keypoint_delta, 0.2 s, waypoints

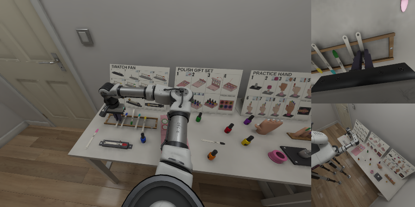R -240 526 434, 1 100 0, -99 1 11, 9. Base. Camera 546, 0 67 74, 100 0 0

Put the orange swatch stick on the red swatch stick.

R500496500491500501509500499 B500500500
